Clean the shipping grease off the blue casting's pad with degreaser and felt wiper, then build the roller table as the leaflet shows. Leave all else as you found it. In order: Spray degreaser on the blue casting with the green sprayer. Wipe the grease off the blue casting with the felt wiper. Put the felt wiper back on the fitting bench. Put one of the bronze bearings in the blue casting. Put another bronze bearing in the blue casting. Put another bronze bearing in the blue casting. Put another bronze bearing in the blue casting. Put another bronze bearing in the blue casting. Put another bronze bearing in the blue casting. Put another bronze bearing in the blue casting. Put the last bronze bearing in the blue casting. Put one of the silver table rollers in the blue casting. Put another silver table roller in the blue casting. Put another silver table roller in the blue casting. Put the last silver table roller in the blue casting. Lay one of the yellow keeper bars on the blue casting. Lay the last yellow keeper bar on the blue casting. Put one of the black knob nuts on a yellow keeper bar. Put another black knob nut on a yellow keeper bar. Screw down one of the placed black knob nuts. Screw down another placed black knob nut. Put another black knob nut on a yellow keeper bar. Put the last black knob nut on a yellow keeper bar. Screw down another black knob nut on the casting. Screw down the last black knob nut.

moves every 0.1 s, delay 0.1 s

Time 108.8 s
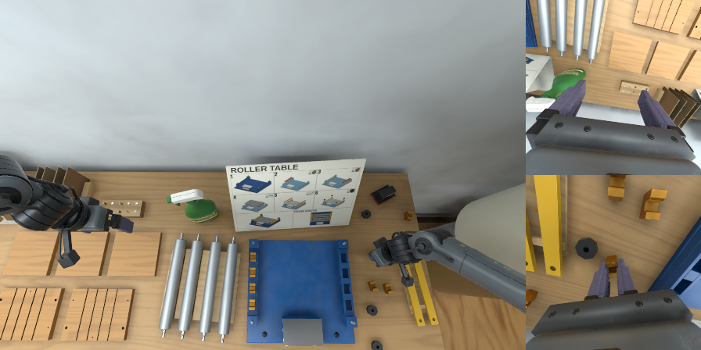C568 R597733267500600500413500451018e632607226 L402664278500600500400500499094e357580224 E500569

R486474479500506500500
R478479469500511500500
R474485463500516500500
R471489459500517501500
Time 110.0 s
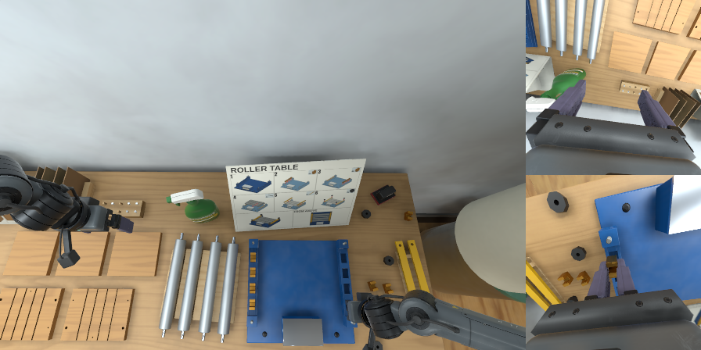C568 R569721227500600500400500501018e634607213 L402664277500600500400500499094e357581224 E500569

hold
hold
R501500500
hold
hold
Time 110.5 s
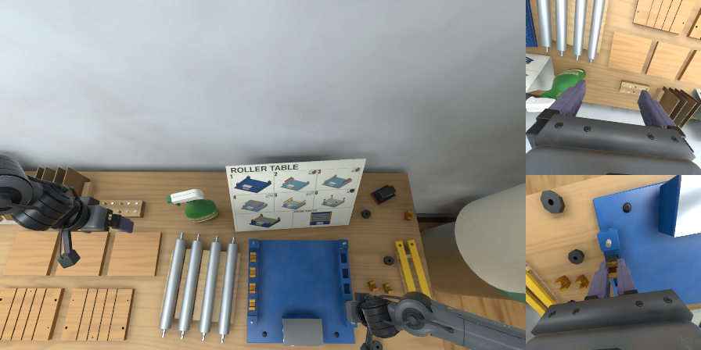C568 R569724227500600500400500501018e633609213 L402664278500600500400500499094e357581224 E500569

hold
R499501501
R499503503
R499504503
R500505501
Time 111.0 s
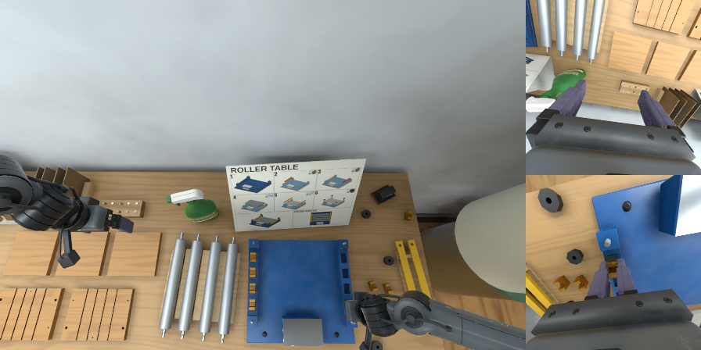C568 R569725228500600500400500501018e633610213 L402664278500600500400500499094e357581224 E500569

R500507499
R500508499
R500509500
R500512500
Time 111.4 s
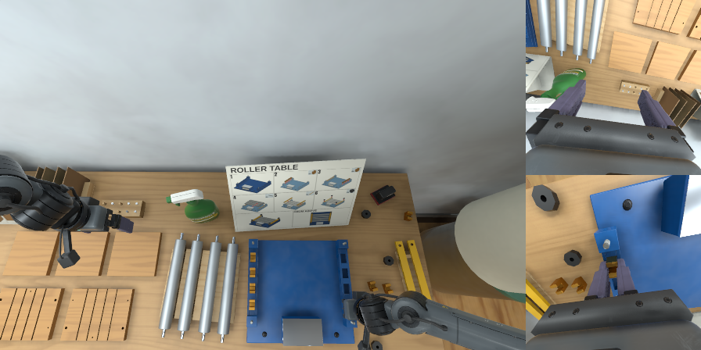C568 R569727228500600500400500501018e632611213 L402664278500600500400500499094e357581224 E500569

R500514500
R500515499
R500514499
R500513499
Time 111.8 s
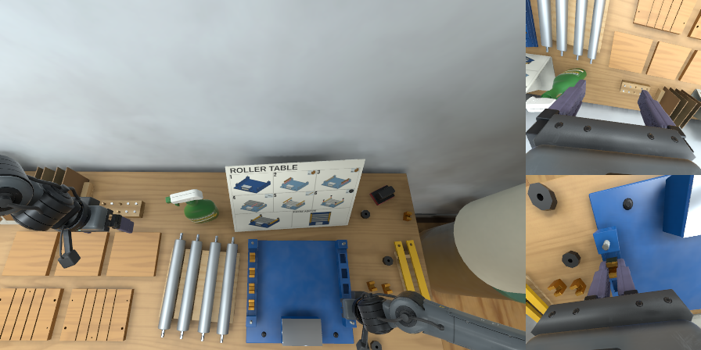C568 R569729228500600500400500501018e631612213 L402664278500600500400500499094e357581224 E500569

R500507499500500500500
R500501499
R500500499
R500499499
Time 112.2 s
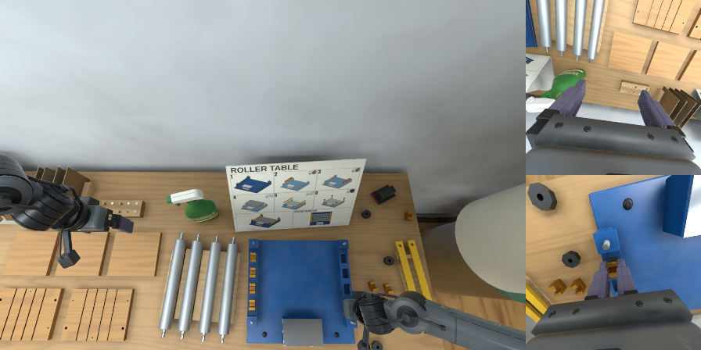C568 R569728228500600500400500501018e632612213 L402664278500600500400500499094e357581224 E500569

hold
hold
R500500499500500500519
hold
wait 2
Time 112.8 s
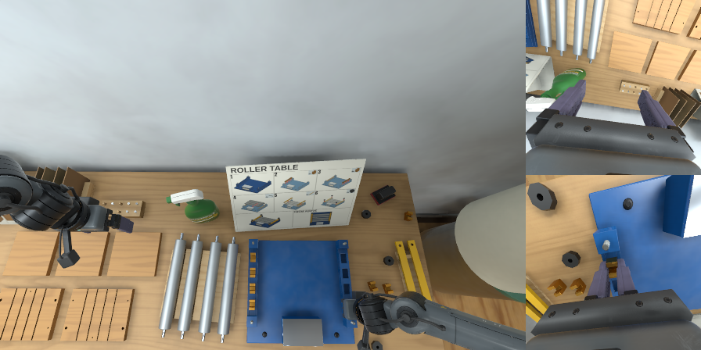C568 R569728228500600500400500500020e632612213 L402664278500600500400500499094e357581224 E500569

hold
hold
R500499501
R500494501
R502488501500500500504
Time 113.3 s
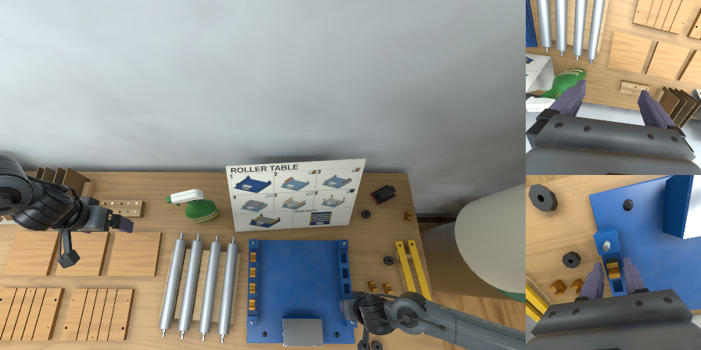C568 R569728227500600500400500500037e632612213 L402664278500600500400500499094e357581224 E500569

R512484504500499500500
R524484508500497500500
R535491511500494500500
R541501513500492500500
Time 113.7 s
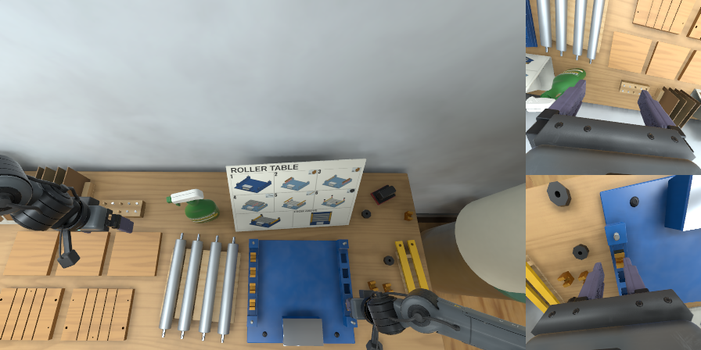C568 R576721230500600500400500497037e637602213 L402664278500600500400500499094e357580224 E500569

R544506514500492500500
R543507514500492500500
R541507513500493500500
R537506512500494500500
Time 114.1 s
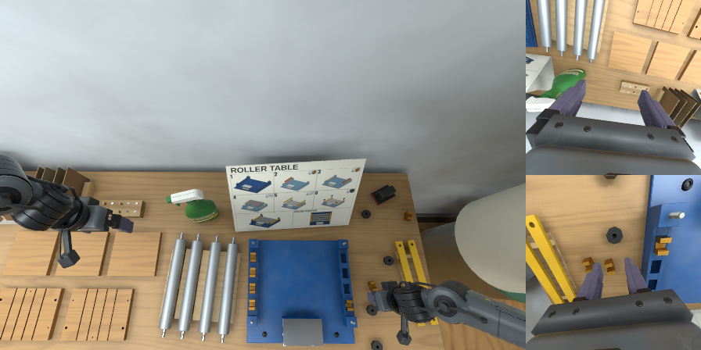C568 R593723235500600500401500486041e640596213 L402664278500600500400500499094e357580224 E500569

R528504509500495500500
R517503505500497500500
R507502502
hold
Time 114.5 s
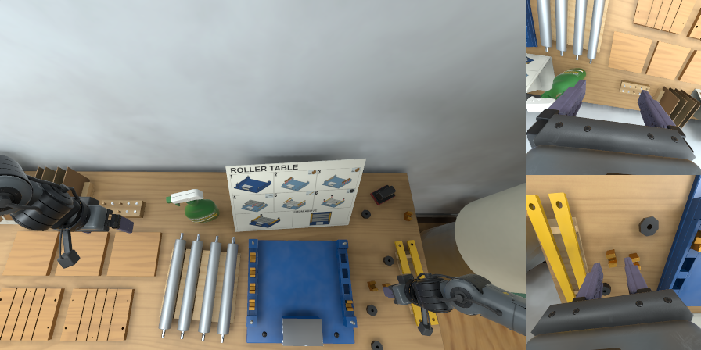C568 R605726239500600500402500479041e641593213 L402664278500600500400500499094e357581224 E500569

R500500500
hold
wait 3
R500504500
R499509500
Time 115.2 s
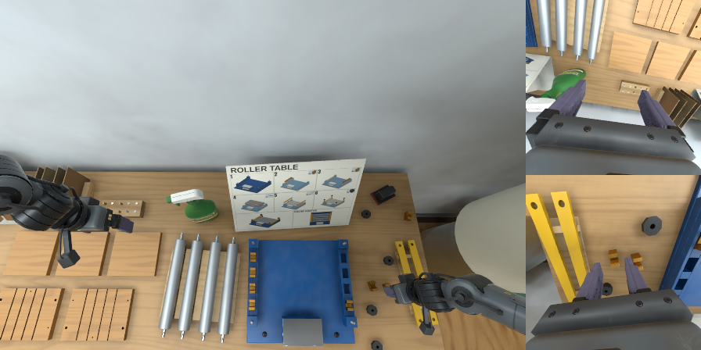C568 R606726240500600500402500479041e641593213 L402664278500600500400500499094e357581224 E500569

R499515500e495511505
R499519501
R500517502
R500512500500500500468
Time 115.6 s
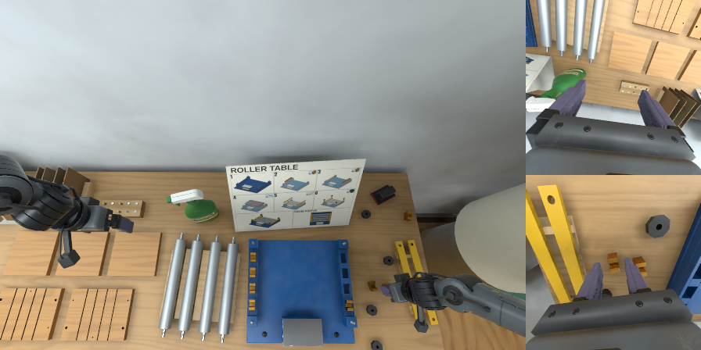C568 R605733240500600500402500479041e639598214 L402664278500600500400500499094e357581224 E500569

R500506499
hold
R500501500
hold
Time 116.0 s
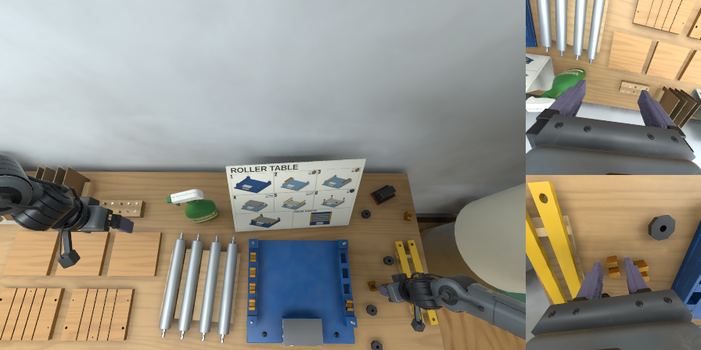C568 R605735240500600500402500479038e638601215 L402664278500600500400500499094e357581224 E500569

hold
hold
hold
hold
R500492500
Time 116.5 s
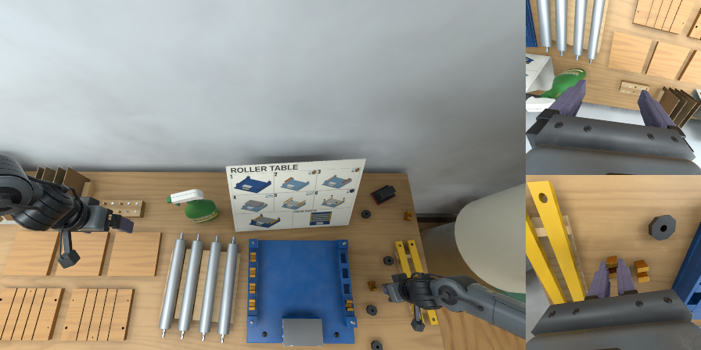C568 R605735240500600500402500479018e638601215 L402664278500600500400500499094e357581224 E500569

R498483500
R491473500
R480468500500502500500
R466473500500506500500
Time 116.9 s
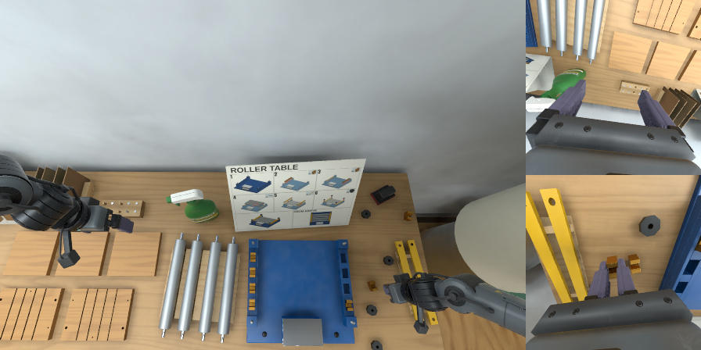C568 R602727240500600500402500479018e640596214 L402664278500600500400500499094e357581224 E500569

R455482500500509500500
R449488500500509500500
R450491500500509500500
R454498500500508500500
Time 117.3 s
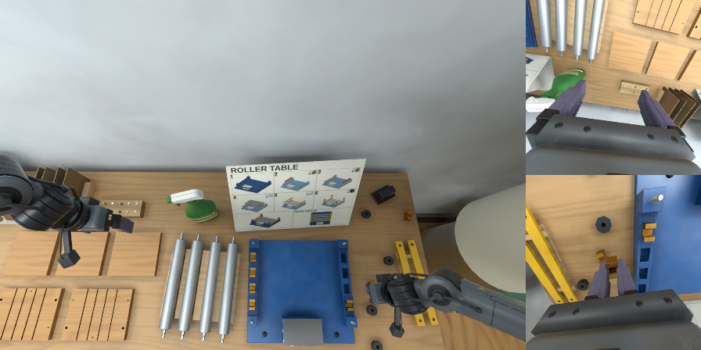C568 R580718239500600500400500494018e637601216 L402664278500600500400500499094e357581224 E500569

R460506500500506500500e483529510
R475512499500504500500
R492514500
R501510499
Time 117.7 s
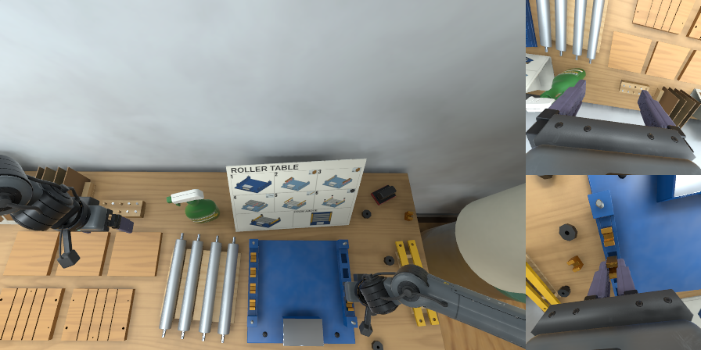C568 R569722239500600500400500500018e632610218 L402664278500600500400500499094e357581224 E500569

hold
hold
hold
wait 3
R500502500
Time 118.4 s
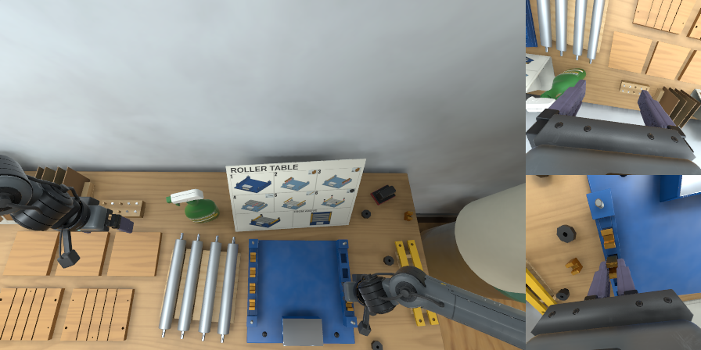C568 R569723239500600500400500500018e631611218 L402664278500600500400500499094e357581224 E500569

R500503501499500500500
R499504501
R500505501
R500508499
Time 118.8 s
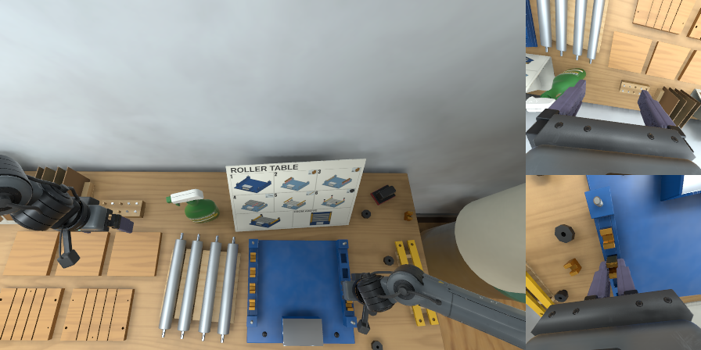C568 R569725240500600499400500500018e630612218 L402664278500600500400500499094e357581224 E500569

R500509499
R500510500
R500512500
R500514500
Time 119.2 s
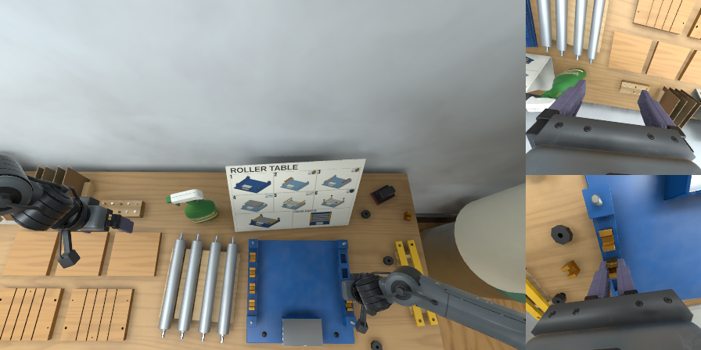C568 R569728240500600499400500500018e629614218 L402664278500600500400500499094e357581224 E500569

R500517499
R500515499500500500500
R500514499
R500508499
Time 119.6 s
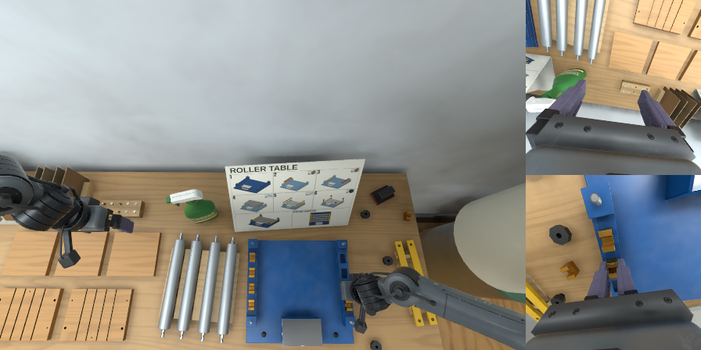C568 R568729240500600500400500500018e629614218 L402664278500600500400500499094e357581224 E500569

R500502499
R500500499
hold
hold
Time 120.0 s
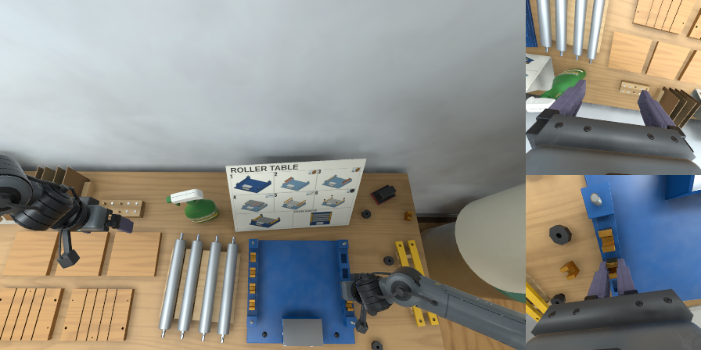C568 R569728240500600500400500500018e629614218 L402664278500600500400500499094e357580224 E500569

hold
R500500500500500500519
hold
hold
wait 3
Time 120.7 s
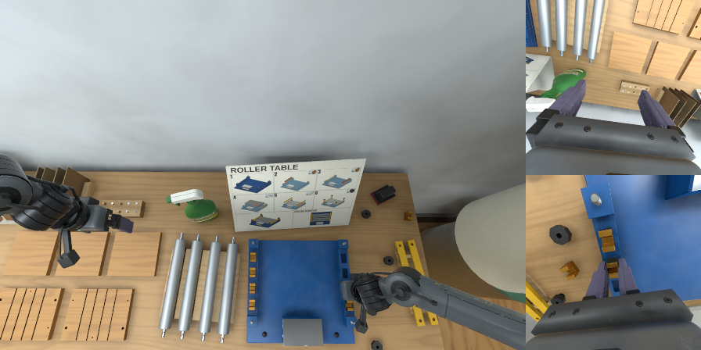C568 R569728240500600500400500500036e629614218 L402664278500600500400500499094e357581224 E500569

hold
R500494500
R502488500500500500504
R511483501500498500500
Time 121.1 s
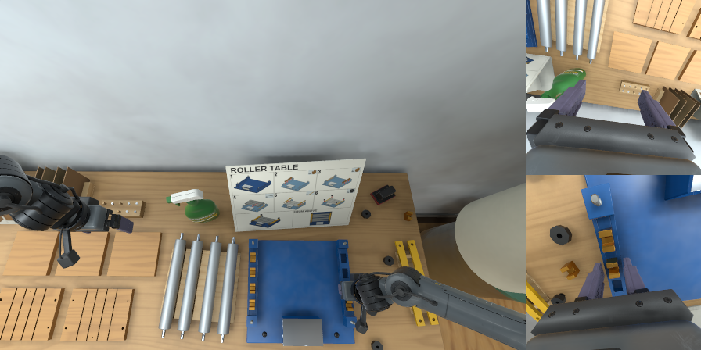C568 R569727239500600500400500500037e630613218 L402664278500600500400500499094e357580224 E500569

R521483502500495500500
R533491503500491500500
R540500503500487500500
R540506503500487500500
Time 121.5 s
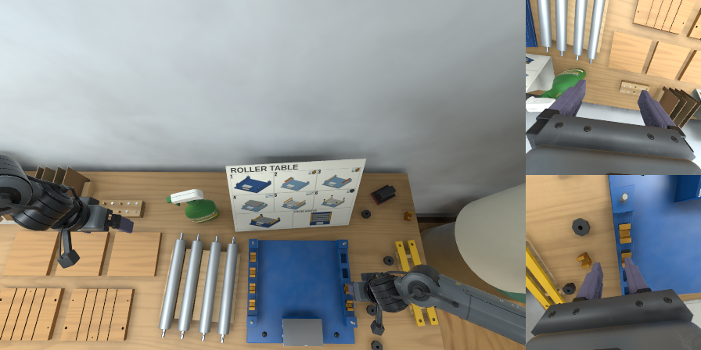C568 R580721240500600500401500489041e637602216 L402664278500600500400500499094e357580224 E500569

R534507503500489500500
R522509502500493500500
R511510501
R503507499
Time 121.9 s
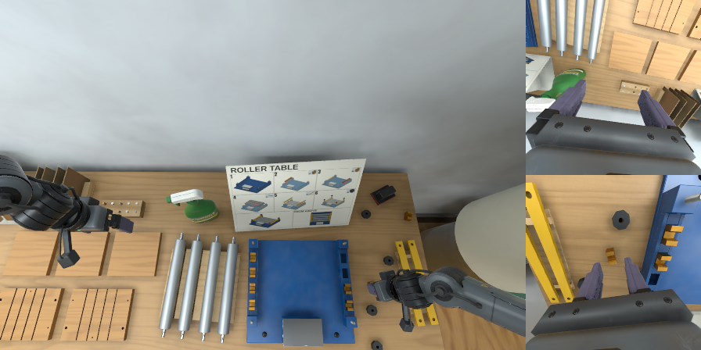C568 R593725242500600500403500476041e638599215 L402664278500600500400500499094e357581224 E500569

hold
hold
hold
hold
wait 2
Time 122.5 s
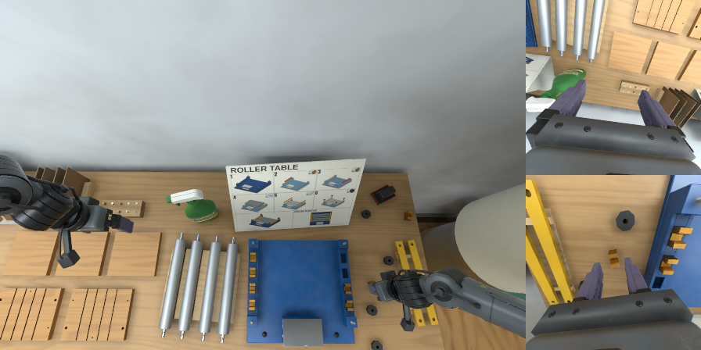C568 R593726241500600500403500476041e638600215 L402664278500600500400500499094e357581224 E500569

R500504501
R499509501500501501500
R499515501500502501500e495509505
R500519500
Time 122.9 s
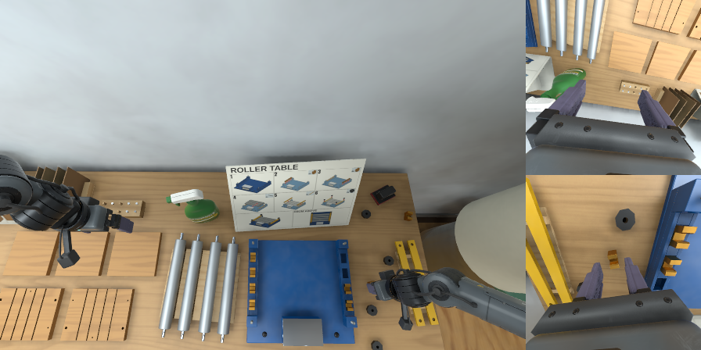C568 R593729242499600500403499477041e637601215 L402664278500600500400500499094e357581224 E500569

R499516501
R500511499500500500468
R501506500
hold
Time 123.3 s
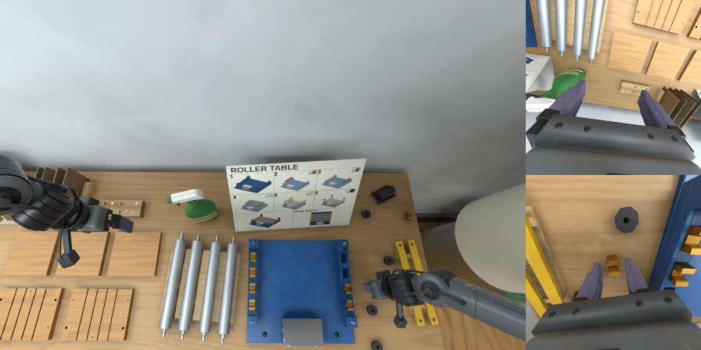C568 R593735242499600500403499478041e635606217 L402664278500600500400500499094e357581224 E500569

hold
hold
hold
hold
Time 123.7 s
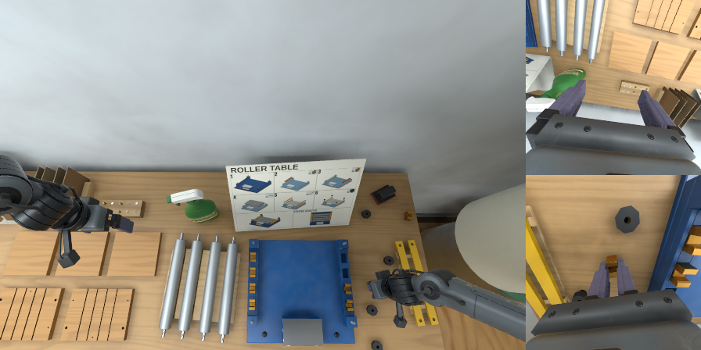C568 R593735242499600500403499478018e635606217 L402664278500600500400500499094e357581224 E500569

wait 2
R500494500
R499486500
R499474501
R495465503500501500500
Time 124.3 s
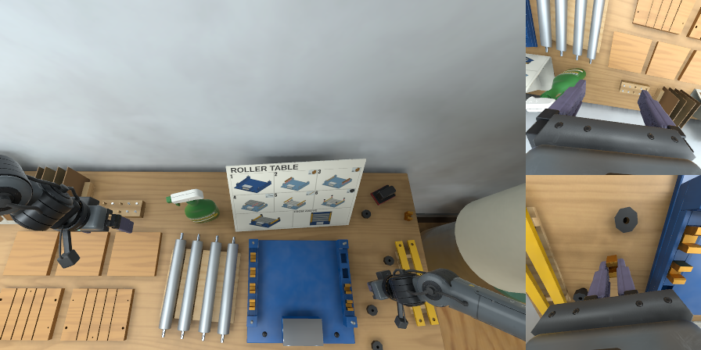C568 R593732242499600500403499478018e636604217 L402664278500600500400500499094e357580224 E500569

R483467508500505500500
R470475513500509500500
R461485517500511500500
R460493517500512500500
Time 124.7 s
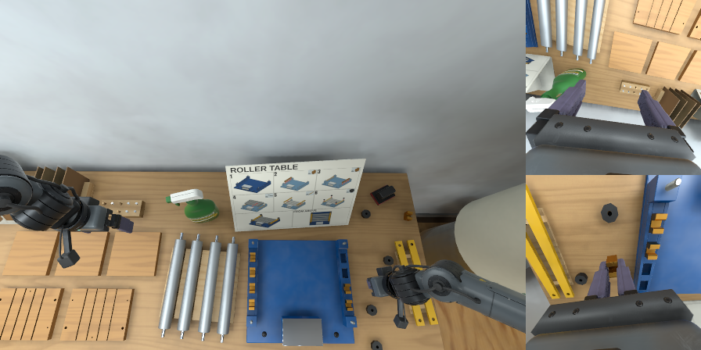C568 R583718246499600500401499487018e636602219 L402664278500600500400500499094e357580224 E500569

R464503515500510500500
R472512512499507500500
R485515506
R496513502e493507505
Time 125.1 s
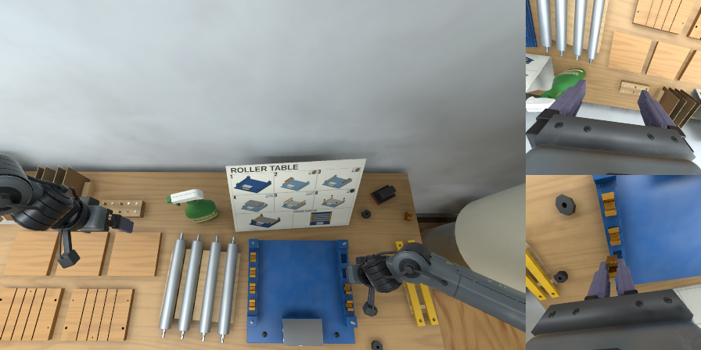C568 R569720252499600500400499500018e629613223 L402664278500600500400500499094e357581224 E500569

R501508499
R500503500501500500500
hold
hold
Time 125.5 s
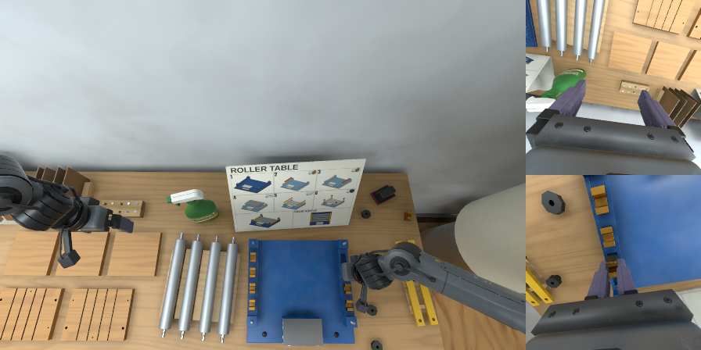C568 R569724252499600500400499500018e628613224 L402664278500600500400500499094e357581224 E500569

hold
R500499500
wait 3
R500501500
R500503500499500499500
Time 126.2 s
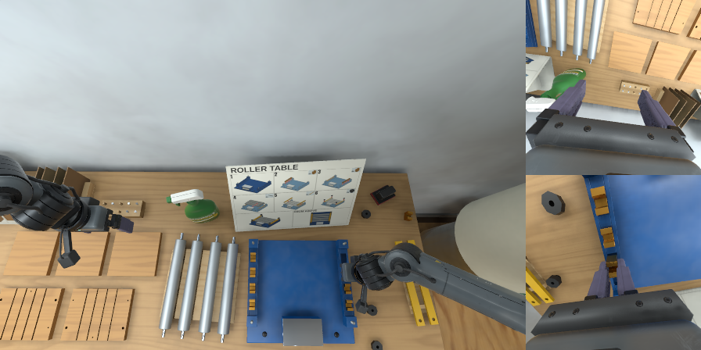C568 R569724252499600500400499500018e629613224 L402664278500600500400500499094e357581224 E500569

R499505500
R499505501
R501507500
R501509499
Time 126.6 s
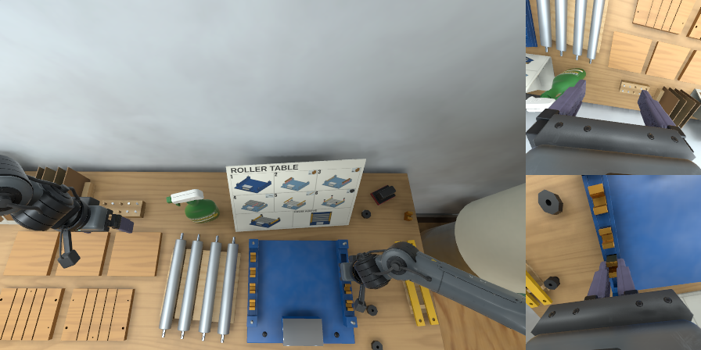C568 R569726252500600499400500500018e627615224 L402664278500600500400500499094e357581224 E500569

R500509500
R500511499
R500513499
R500513499
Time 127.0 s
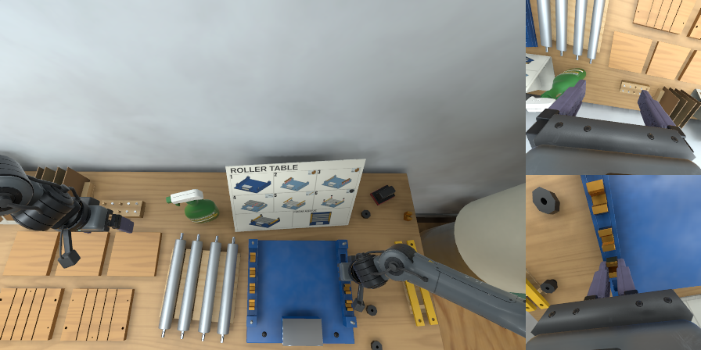C568 R569729252500600500400500500018e626616224 L402664278500600500400500499094e357581224 E500569

R500514499500500500500
R500513499
R500507499
R500501499
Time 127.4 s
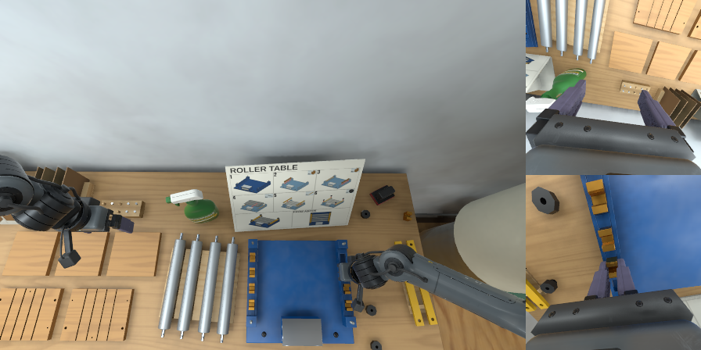C568 R569729252500600500400500500018e626616224 L402665278500600500400500499094e357581224 E500569

R500499499
hold
hold
hold
R500499500500500500519
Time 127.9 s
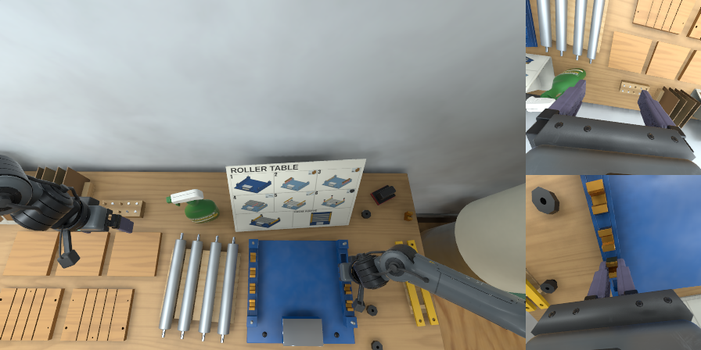C568 R569728252500600500400500500018e627616224 L402664278500600500400500499094e357580224 E500569

hold
hold
hold
hold
hold
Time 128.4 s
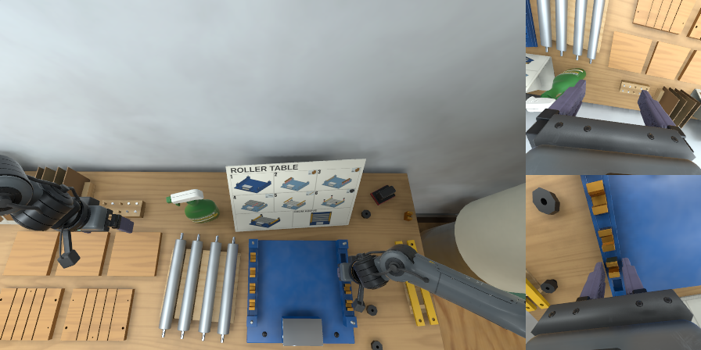C568 R569728252500600500400500500037e627616224 L402664278500600500400500499094e357581224 E500569

R500499500
R500492500
R502485501500500500504
R510483508500497500500
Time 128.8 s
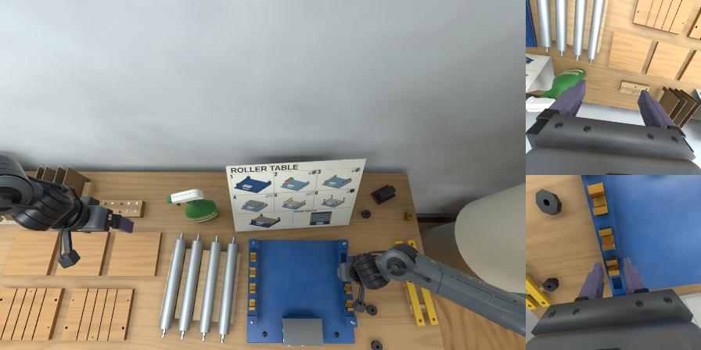C568 R569725252500600500400500500037e628614224 L402664278500600500400500499094e357581224 E500569

R518485514500494500500
R516490512500489500500
R510497506500484500500
R507500505500482500500
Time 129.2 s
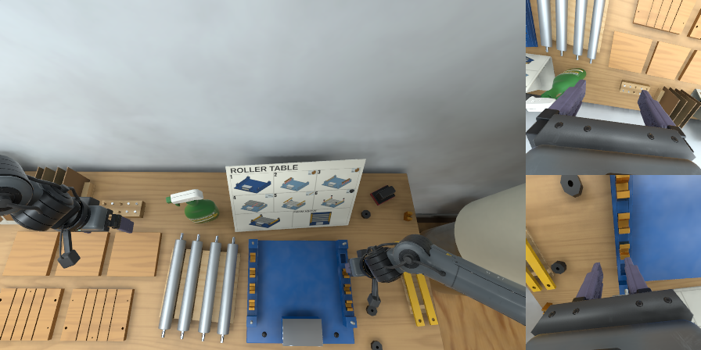C568 R575720257500600500401500484041e631609225 L402664278500600500400500499094e357581224 E500569

R509500506500482500500
R510500508500482500500
R510501508500482500500
R512501509500482500500
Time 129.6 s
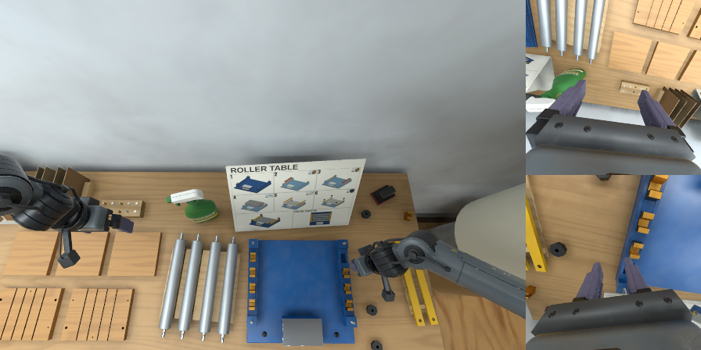C568 R579720260500600500410500457041e632607226 L402664278500600500400500499094e357581224 E500569

R514501510500482500500e502493507
R515501511500482500500
R515501511500483500500
R514502510500483500500
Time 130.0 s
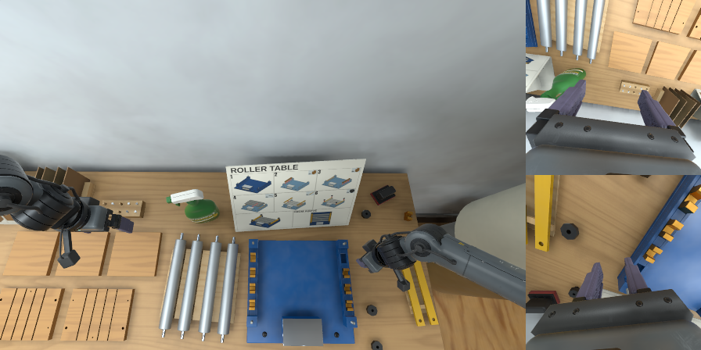C568 R586721264500600500425500434041e633604228 L402664278500600500400500499094e357581224 E500569

R514502511500482500500
R514501511500482500500
R515501511500482500500
R515502511500482500500
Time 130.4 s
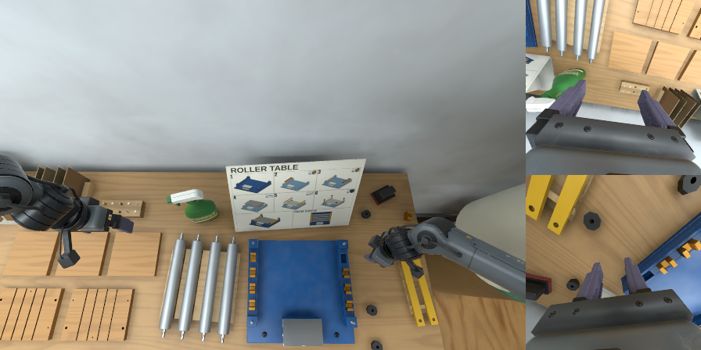C568 R591721269500600500443500418041e633603229 L402664278500600500400500499094e357581224 E500569

R514501511500482500500
R514501511500482500500
R515501510500482500500
R515501511500482500500
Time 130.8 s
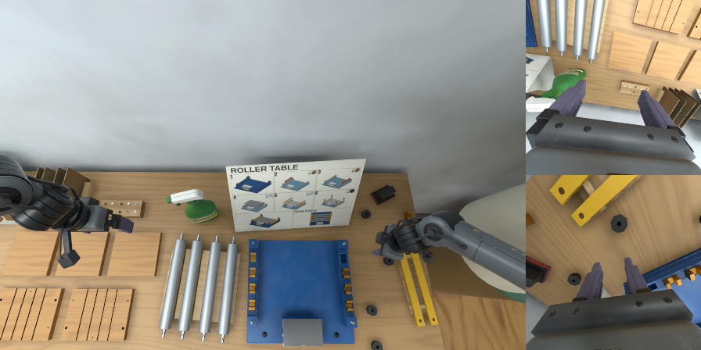C568 R598722273500600500468500405041e633602231 L402664278500600500400500499094e357581224 E500569

R515502511500482500500
R514502511501482500500
R514501511500482500500
R515501510500483499500
